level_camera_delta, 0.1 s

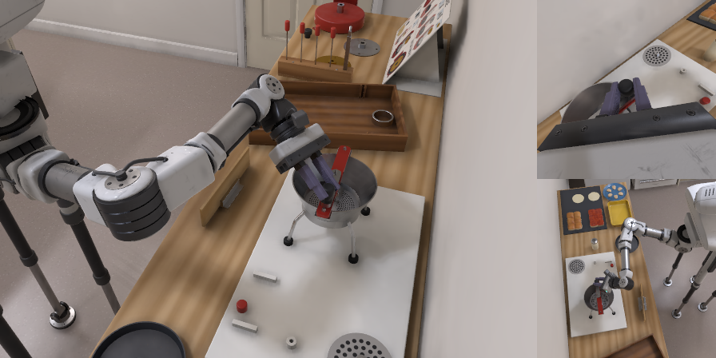R 117 637 644, 55 55 -63, -75 0 -66, 23. Base. Camera 1671, 0 69 73, 100 0 0

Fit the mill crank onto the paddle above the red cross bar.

R500500500499500500518 B500500500
